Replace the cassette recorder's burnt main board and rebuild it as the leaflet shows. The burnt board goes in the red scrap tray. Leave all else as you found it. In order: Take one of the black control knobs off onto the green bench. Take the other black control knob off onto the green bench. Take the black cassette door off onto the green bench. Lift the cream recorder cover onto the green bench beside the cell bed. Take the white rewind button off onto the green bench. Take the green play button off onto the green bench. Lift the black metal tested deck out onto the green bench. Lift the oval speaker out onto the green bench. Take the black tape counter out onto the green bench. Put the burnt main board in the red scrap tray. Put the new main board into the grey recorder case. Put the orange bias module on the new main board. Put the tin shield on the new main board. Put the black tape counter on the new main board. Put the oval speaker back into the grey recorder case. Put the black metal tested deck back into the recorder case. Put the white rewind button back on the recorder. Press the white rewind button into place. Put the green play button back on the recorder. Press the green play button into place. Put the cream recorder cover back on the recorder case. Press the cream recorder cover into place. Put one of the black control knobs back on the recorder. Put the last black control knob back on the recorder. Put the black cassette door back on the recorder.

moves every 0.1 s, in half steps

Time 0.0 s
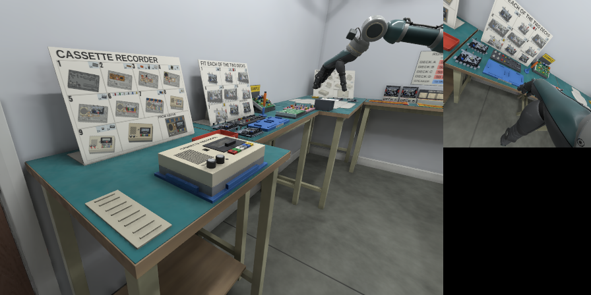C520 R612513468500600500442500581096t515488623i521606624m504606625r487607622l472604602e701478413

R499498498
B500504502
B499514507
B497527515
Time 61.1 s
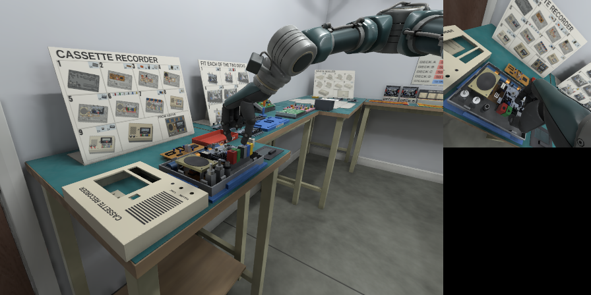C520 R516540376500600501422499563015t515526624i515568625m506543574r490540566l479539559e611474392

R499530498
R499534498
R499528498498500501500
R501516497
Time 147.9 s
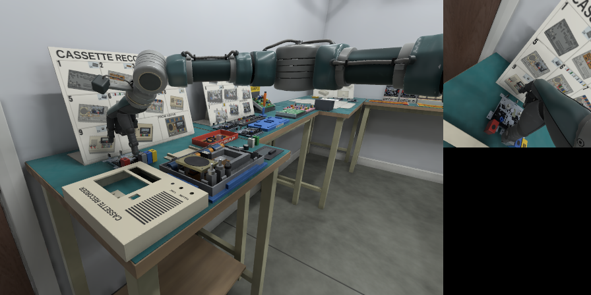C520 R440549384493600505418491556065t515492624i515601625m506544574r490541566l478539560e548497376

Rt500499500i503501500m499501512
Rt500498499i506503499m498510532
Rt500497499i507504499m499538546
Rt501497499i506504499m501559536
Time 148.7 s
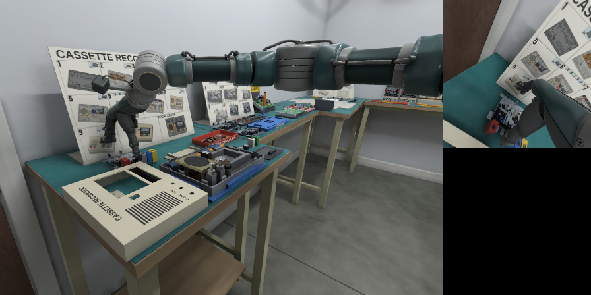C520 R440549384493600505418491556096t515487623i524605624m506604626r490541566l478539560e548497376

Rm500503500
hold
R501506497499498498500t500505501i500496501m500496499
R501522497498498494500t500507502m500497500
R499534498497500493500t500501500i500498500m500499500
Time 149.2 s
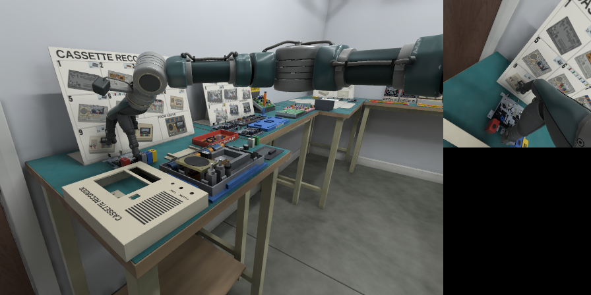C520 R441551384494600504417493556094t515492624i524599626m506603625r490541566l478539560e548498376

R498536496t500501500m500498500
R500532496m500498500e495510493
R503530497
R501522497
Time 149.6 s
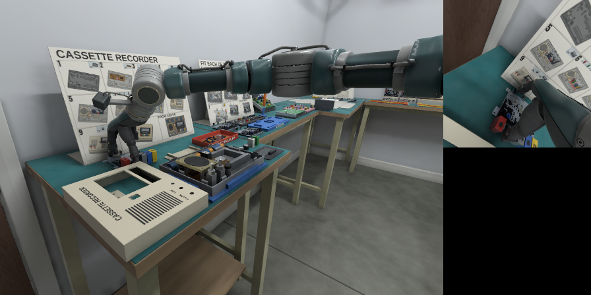C520 R440558384496600503417495556092t515493624i524598627m506601625r490541566l478539560e546501374

R501512497
Ri500505498
hold
Rt500506500i501506498m500495500
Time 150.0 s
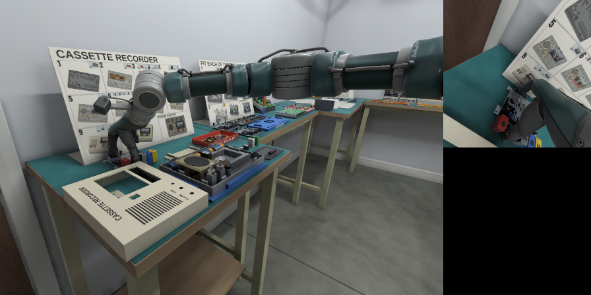C520 R440560384496600503417495556092t515493624i523599626m506601625r490541566l478539560e546502374

hold
Rt500506500m500495500
Rt499500500i500504499m500495500
Rt500512501i500499500r500500499l501500499
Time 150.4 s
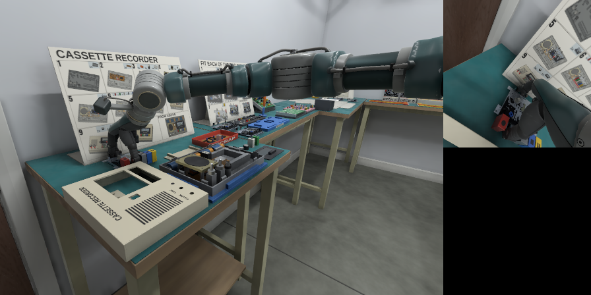C520 R440560384496600503417495556087t515497624i523601626m506596625r490541566l478539559e546502374

Rt500524501i500492502m500490500r500500497l501500497
Rt501533499i500486503m500486499
R499500498m500484499r500500497l501500497
Rt501530498i499488502m500483499r500500497l501501497
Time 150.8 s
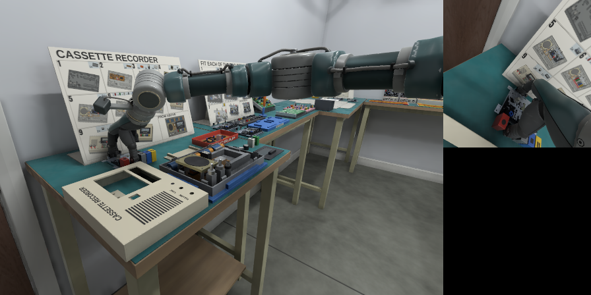C520 R440560384497600503417496556081t515501625i523599627m507597625r490540562l479539556e546502374

hold
R501500497m499483499r500500497l500500498
Ri500488502l500500498
Rr500501497l500500498
R501488497
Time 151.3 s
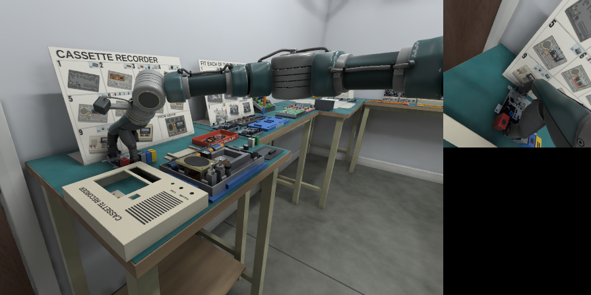C520 R440560384497600503417496556081t515501625i523598626m506597625r490540559l479540553e546502374

R501466497
R503436497r500501498l500501499
R506414498
R529420496
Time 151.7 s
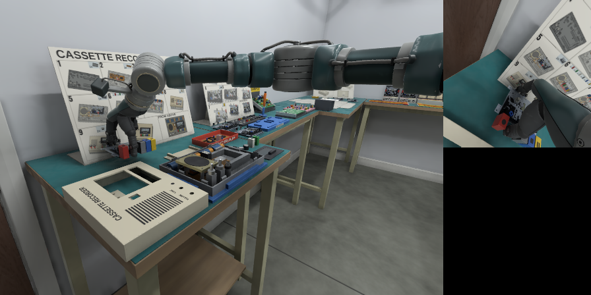C520 R441548384496600503418495556081t516501625i523598626m506597625r490542556l478541551e547497375

R564446496500498500500r499501499l500501499e560468544
R593474499
R606490498
R607498495
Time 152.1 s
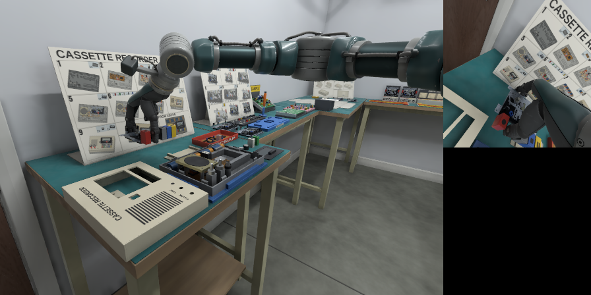C520 R455541384496600503417495556081t516502625i523598626m506597625r490542556l478542551e564492386

R605500496
R605500496e592494532
R607500495
R607500495
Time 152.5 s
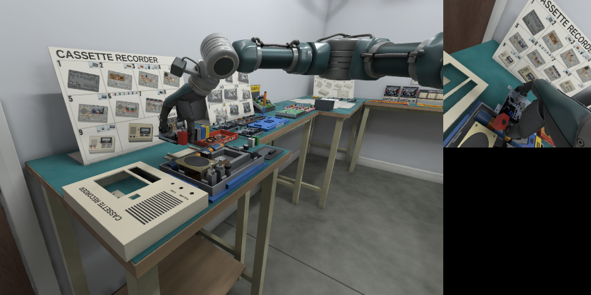C520 R480541384495600503417495556081t516502625i523598626m506597625r490543556l478542550e584491393

R607502495
R603504497
R599510497
R575522496e574508499
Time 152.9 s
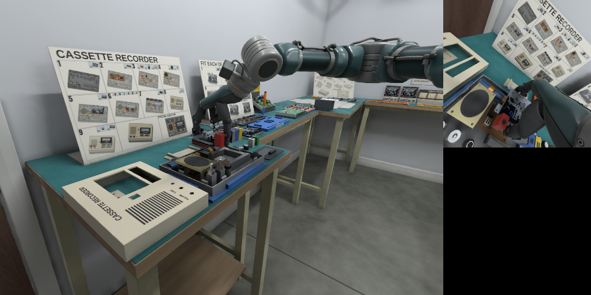C520 R502542383495600503417495556081t516502625i523598626m506597625r490543556l478542550e605493395

R538536497e534512498
R510534498e511510500
R499518498
hold
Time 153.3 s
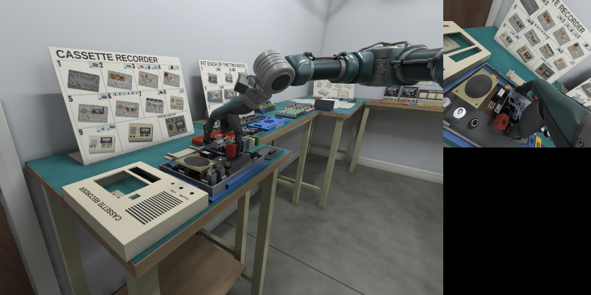C520 R507548383496600502417495556081t516502625i523598626m506597625r490543556l478542550e609495395

hold
R505502496508500499500
R507506495514500496500
R506508493512500497500
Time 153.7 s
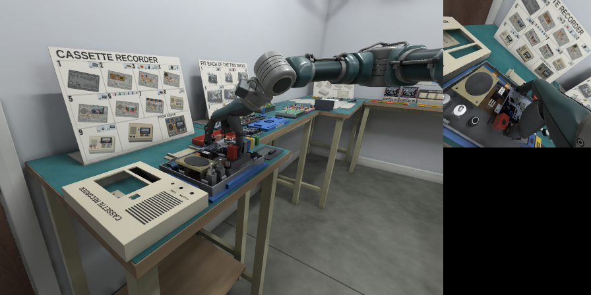C520 R508549383497600507417494555081t516502625i523598626m506597625r490543556l478542550e609495395

R502508495509500501500
R501508497
R501508497
R499504494
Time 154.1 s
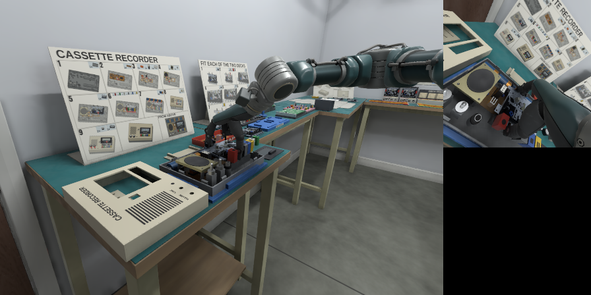C520 R508551383497599511417491555081t516501625i523598626m506597625r490543556l478542550e608496395

R500500489
R501500493493500499500
R500504500487500499500
R501504502489500500500
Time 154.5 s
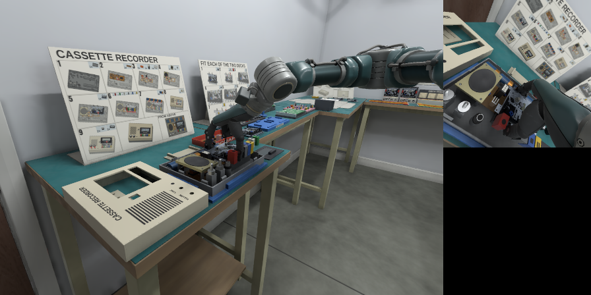C520 R508552383497600506417494556081t516502625i523599626m506597625r490543556l478542550e609496395

R500502500494500501500
R500502500
hold
hold
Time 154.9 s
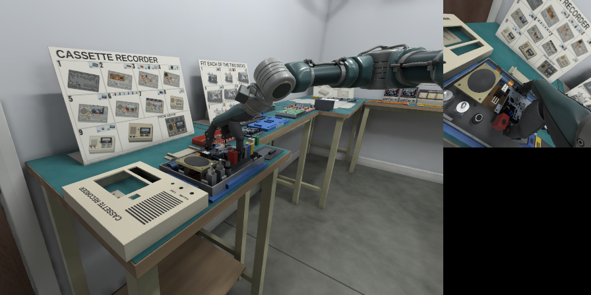C520 R508552383497600503417496556081t516501625i523598626m506597625r490543556l478542550e610496395

Rt500522500i501491502m499487500
Rt500507500i500497500m500495500
Rt500499500i500501500m500501500
Rt500499500m500501500
R499500498500500500500t500499500i500502500m500502500
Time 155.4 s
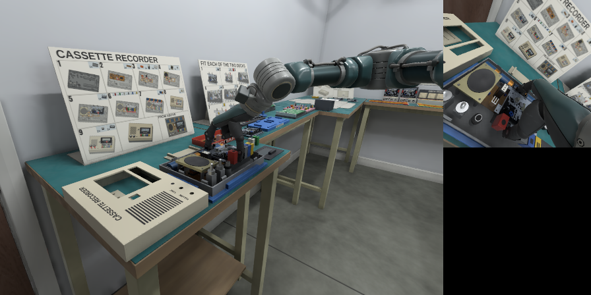C520 R508552383497600503417496556086t516498624i523601626m506598625r490543556l478542550e610497395

Rt500499500i500502499m500502500
Rt500498500m500503500
Rm500502500
R500494496
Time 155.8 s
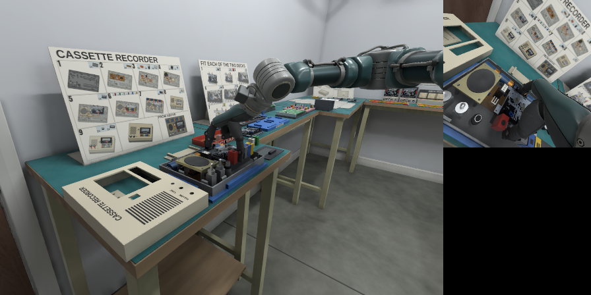C520 R508552383497600503417496556088t516496624i523600626m506600625r490543556l478542550e609497395

R500472496i500503499
R500448496i500504499
R501438497t500499500m500499500r500499502l500499501e504470498
R501444497t499497500i501504499r501497503l501497503
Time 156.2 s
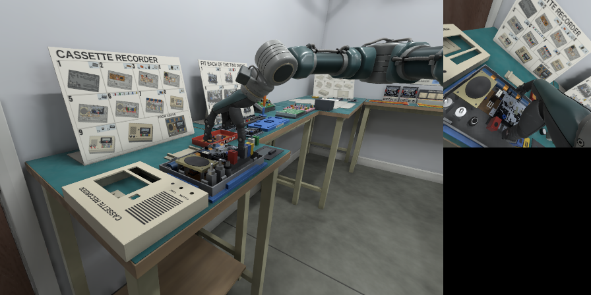C520 R508542383497600503417496556091t516495624i523603625m506600625r490542557l478541551e610493395

R501464497i501501500r500499506l500499504
Ri501499500r500499504l501499503
Ri500498500l501500505
Ri500497500r500501504
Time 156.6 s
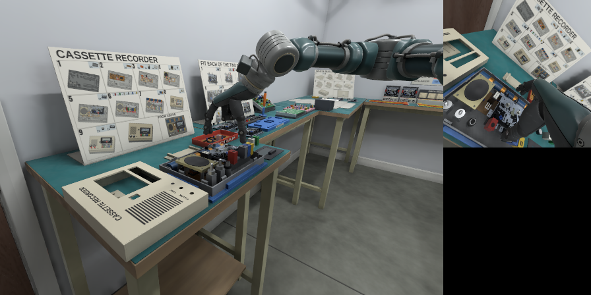C520 R508539383497600503417496556093t515493624i524602625m506600625r490540561l479539556e610491395

Rr500500502l500500501
Ri499500500m499494500
Rt500498500i496503500m498472493r500499501l500500499
Rt500496499i493505499m499451472l500500501
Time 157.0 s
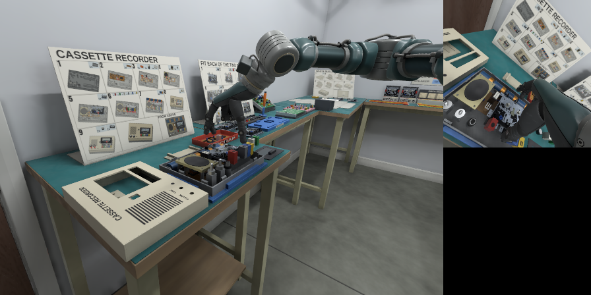C520 R508539383497600503417496556085t515492624i521603625m504580621r490540564l478539557e610491395

Rt500496499i493504499m501455457r500500502
Rt500497499m503475463l500500502
Rm501493480
Rm500498493r500500501
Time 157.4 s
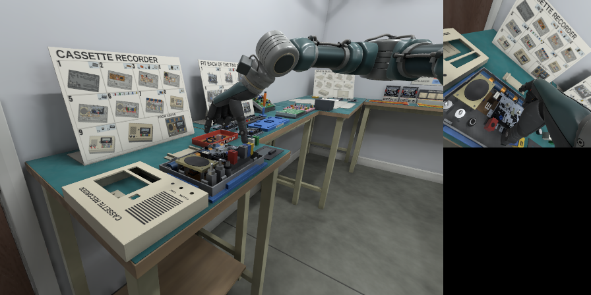C520 R508539383497600503417496556071t515488623i515605624m506544579r490540566l478539559e610491395

Rm500500495l501500501
Rm500500496
R501498502t500507502i499491502
R511498519t500513502i499486502
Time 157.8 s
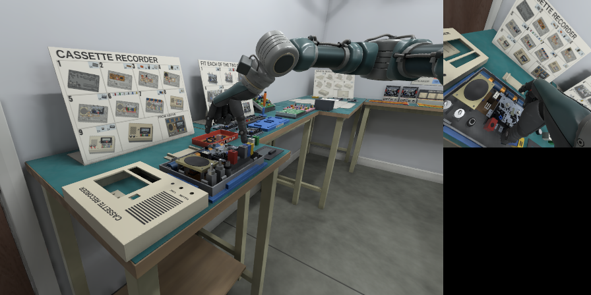C520 R509539384497600503417496556065t515492624i515600625m506544574r490540566l479539560e610491395

R524498542500502500500t500515501i500484501
R539500566499504498500t500511500i500488500
R548500582497504499500t500508500i500489500
R551500589497504499500t500510500i500488500e562500487
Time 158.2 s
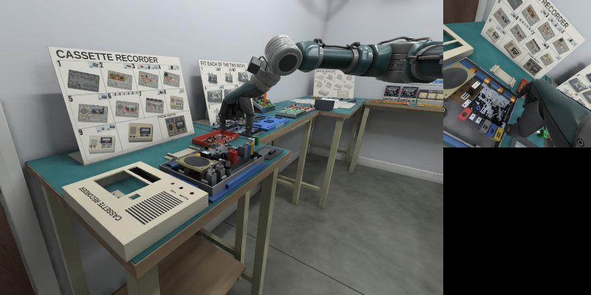C520 R517539399498600501418498558041t515507625i515583626m506544574r490540566l479539560e620492393

R552498591499504498500t500511500i500489500
R552498591499504498500t500509500i500488500
R551502589499504498500t500509500i500494500
R547512584500504500500t500509500i500495500
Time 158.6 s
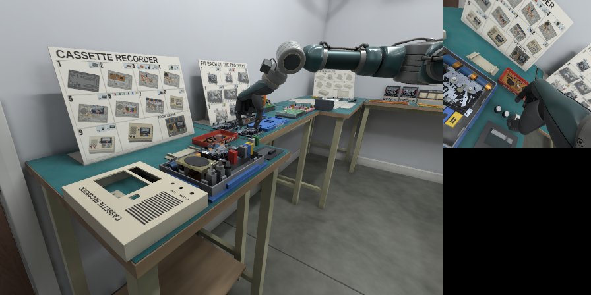C520 R529540419500600500420500560023t515519625i515571626m506544574r490540566l479539560e630492390

R540526572500504500500t500501499i500495499
R526538545t501509498i502486497m500500498r500500498l500500498
R512542517500502500500t500504500i500499500m500500501r500501500l500500501
R503526501t501509499i501494499m500500499r500500499l500500499
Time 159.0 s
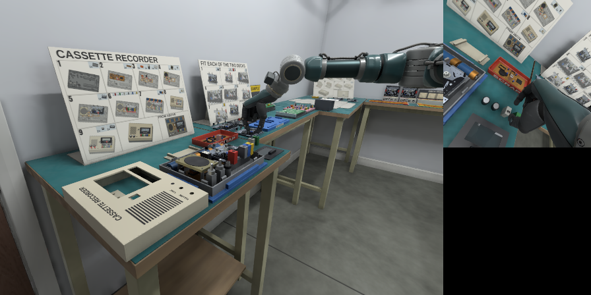C520 R533548427500600499421500562012t515526624i516564625m506543574r490540566l479539559e633495389

Rt500499500i499506501m500500501r500500501l500500501
hold
Rt499497501
R499502498
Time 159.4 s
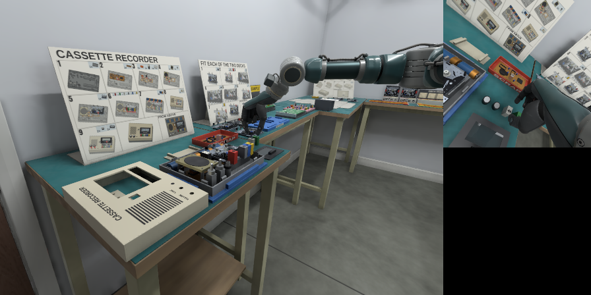C520 R533548427500600500421500562015t515525624i515567625m506544574r490540566l479539560e633495389

R499514498
R498530496500502500500
R500534496
R500530496e494502502
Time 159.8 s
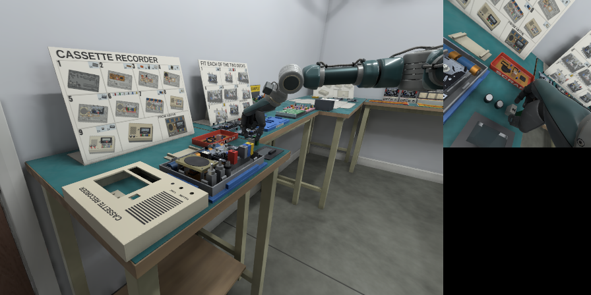C520 R533554427500600500422500562015t515525625i515568625m506544574r490540566l479539560e633496389

R499516498502500499500
hold
hold
Rt500505500i499499500
R501498497t500507500i500496500
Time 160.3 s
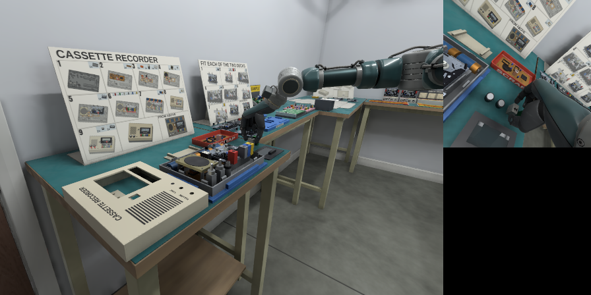C520 R533556427500600500422500562014t515526625i515567625m506544574r490540566l479539560e632496390

hold
Rt500505500i500496500
Rt500501500i499500500
Rt500505498i500496499m500500499r500500499l500500499
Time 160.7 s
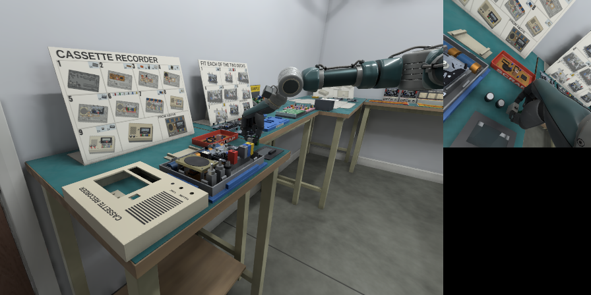C520 R533556427500600500422500562008t515531625i515565625m506543574r490540566l479539560e632496390

Rt501509497i502492498m500500497r500500497l500500498
Rt501511497i502489497l501500497
Rt501510497m500500497r500500497
Rt501510497i501489497m500500497r500500497l501501497
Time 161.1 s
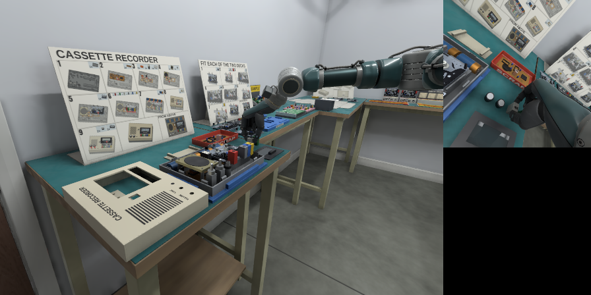C520 R533556427500600500422500562006t515533624i516564625m506544571r490540563l479539557e632496390

Rm500500497r500500497
Rm500500497r500500497l500500498
Rm500500497r500500497l500500498
R501494497
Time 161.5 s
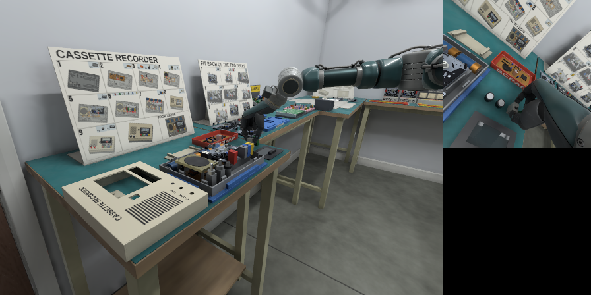C520 R533556427500600500422500562006t515533624i515564625m506544567r490540560l479540554e632496390

R500476496m500500497r500501498l500501498
R500452496
R498428494
R496416486m500501498r500501498l500501499
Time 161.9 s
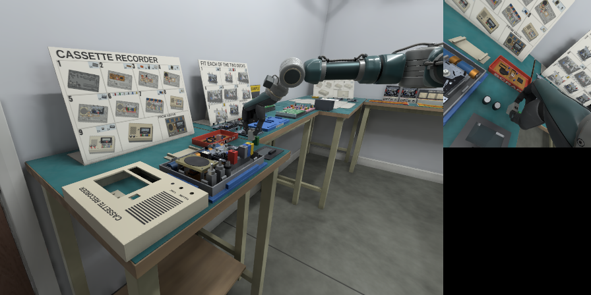C520 R533547427500600500422500562006t515533624i515564625m507544564r490541558l479541552e633494389

R488428457
R479452426
R473476407r499502499e486490504
R470492400e481490506
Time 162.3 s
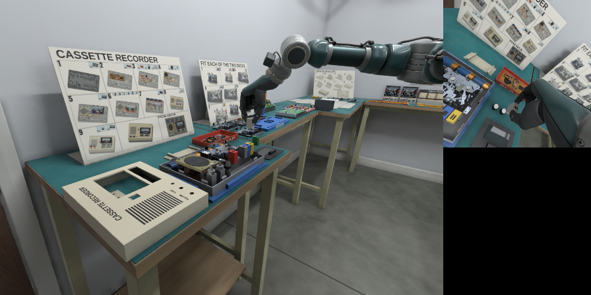C520 R529536414500600501422499562006t515533624i515564625m507545563r490542556l478542551e632492390

R469500398e475492508
R469500398
R471500397
R472502399
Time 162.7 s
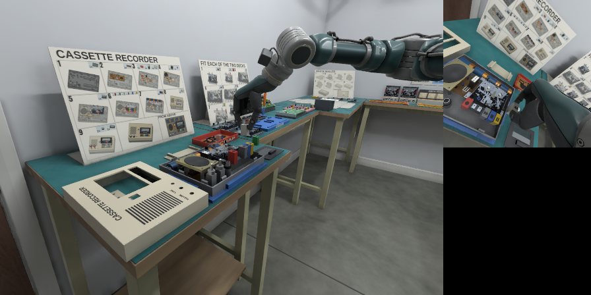C520 R523536392500600501422499562006t515533624i515564625m507545563r490543556l478542551e625490392

R475512413
R478524429
R488536457e474506505
R497540484
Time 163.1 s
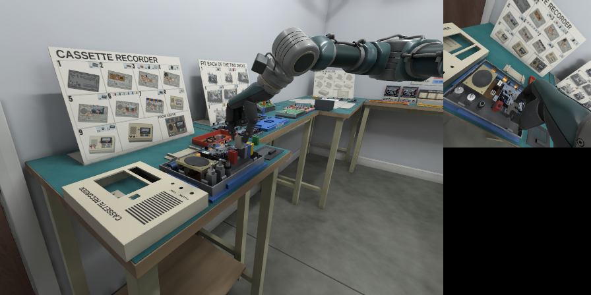C520 R518541378500600500422499562006t515533624i515564625m507545563r490543556l478542551e615491394

R501526497
hold
hold
hold
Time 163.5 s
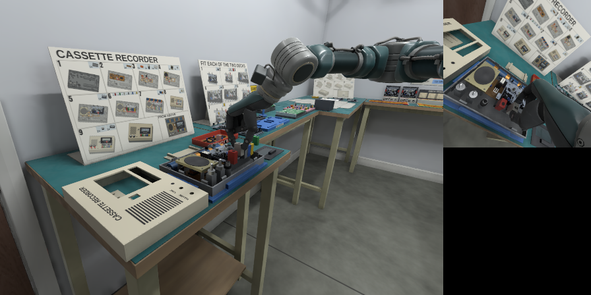C520 R518544378500600500422500562006t515533624i515564625m507545563r490543556l478542551e615492394

R504504498505502507500
R508508499509502511500
R508508499508502508500
R504506498
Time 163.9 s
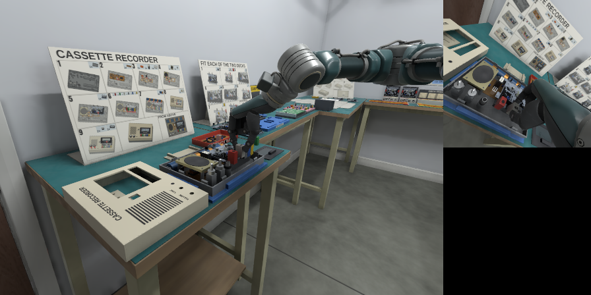C520 R519546378494600505423493563006t515533624i515564625m507545563r490543556l478542551e618494394

R499506498
R499506498
R499506498
R499506498
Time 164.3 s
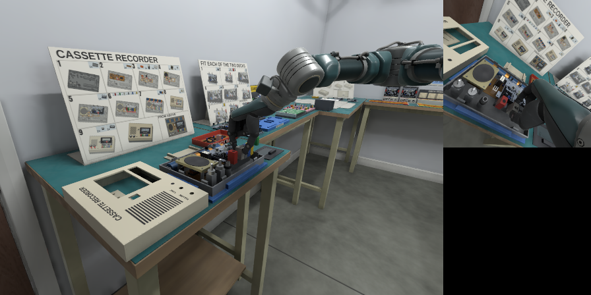C520 R519547378495600505423493563006t515533624i515564625m507545563r490543556l478542551e618494394

hold
hold
Rt500505499i501494499
Rt500499500i500499500
Ri500501500
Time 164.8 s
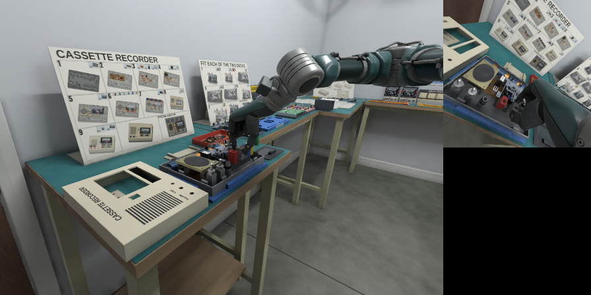C520 R519547378494600505423493563007t515532624i515564625m507545563r490543556l478542551e618494394

Rt500499500i500502500
Rt500498500i500502500
Rt500497500i500503500
hold
